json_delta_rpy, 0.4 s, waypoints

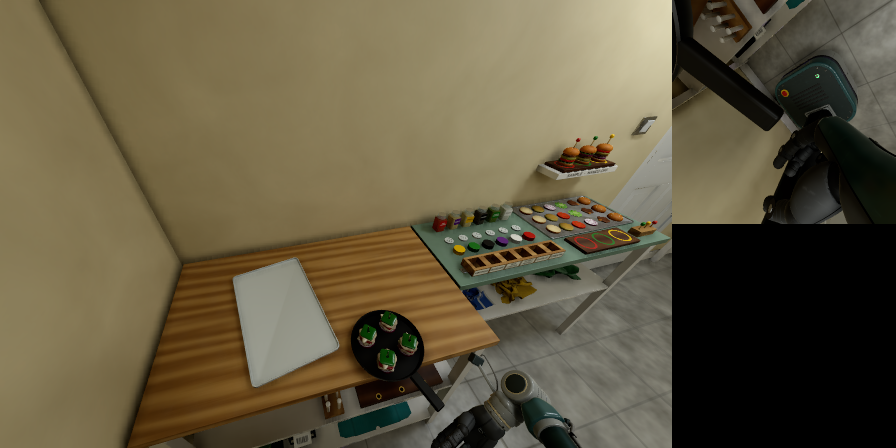R 216 -286 880, -25 97 1, 9 3 -100, 29, tips 15 19 124, 22 63 124, 4 63 123, -10 40 73, -21 39 66. Base. Head -14 37. Camera 134 -27 1616, 77 -19 -61, -25 -97 0

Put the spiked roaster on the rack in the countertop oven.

{"arm": {"grip": 0.11, "thumb": {"thumb_x": 0.0, "thumb_y": -0.6, "thumb_z": 0.0}, "index": {"index_x": -1.8, "index_y": -20.4, "index_z": -8.1}, "middle": {"middle_x": 1.2, "middle_y": -18.4, "middle_z": -8.5}, "ring": {"ring_x": 0.0, "ring_y": -2.3, "ring_z": 7.4}, "little": {"little_x": 0.4, "little_y": 0.5, "little_z": 7.7}}}
